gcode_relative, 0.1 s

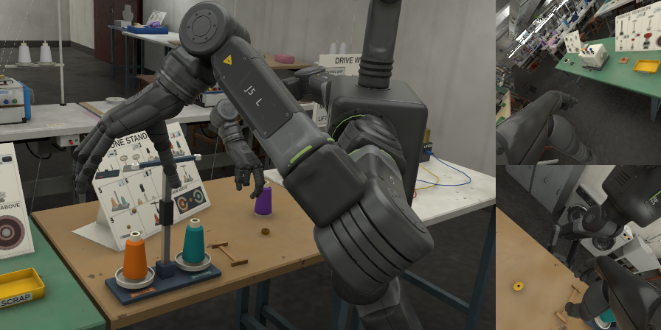R 262 -292 172, 1 1 -100, -77 64 0, 50, tips 15 14 125, 23 79 125, 6 79 125, -10 40 66, -22 39 59. L 331 432 453, 0 -1 -100, -96 -29 1, 96, tips 15 12 123, 21 -106 124, 4 -106 125, -13 -107 122, -28 -104 102. Base. Camera 93 1070 711, 12 -94 -32, -99 -15 7

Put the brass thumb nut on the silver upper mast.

T1 G91 G1 X-8.8 Y-14.4 Z-15.7 A0.0 B0.0 C0.0 S49.9
